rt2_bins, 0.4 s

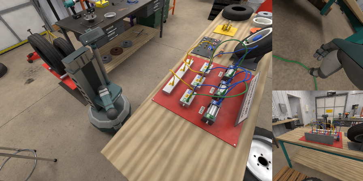R 513 -265 91, -1 1 -100, 85 -53 -1, 35, tips 15 22 124, 24 72 125, 7 72 125. Base. Camera 850 -445 1570, -39 49 -78, 84 54 -8

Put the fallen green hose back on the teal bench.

0 132 126 93 128 128 128 164 128 128 128 128 128 128 128 128 128 128 128 128
